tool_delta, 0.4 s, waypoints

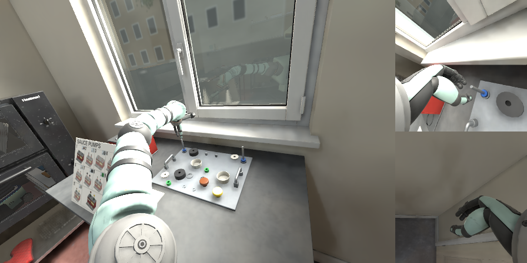R 604 189 102, 0 100 1, 93 0 36, 22, tips 13 22 105, 20 56 105, 5 57 106. L -168 379 755, 1 100 0, 46 -1 -89, 22, tips 13 -22 105, 20 -57 105, 6 -57 105. Base. Head 59 20. Camera 510, -8 44 89, 98 18 0

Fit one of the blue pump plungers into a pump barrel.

R500500499500500500501t500500500i500500501m500500500 L506486510501500500501t500500500i500500500m499500500 B500500500
